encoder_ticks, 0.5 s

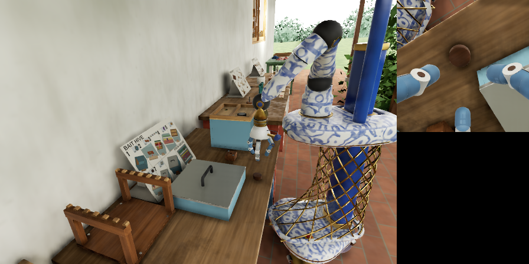R joints -67 48 -48 124 62 37 -31, 395 166 136, 1 -1 -100, 100 9 1, 55, tips 0 -35 147, 31 18 146, -30 17 147. Torso joints 595. Base. Camera 670 1076 649, 0 -92 -38, -100 3 -8
1282,2590,1503,3457,2750,2474,1699,55,0,-35,147,31,18,146,-30,17,147,595,0,0,2048

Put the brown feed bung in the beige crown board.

1384,2694,1640,3426,2919,2383,1559,55,0,-36,147,32,18,146,-31,18,147,595,0,0,2048
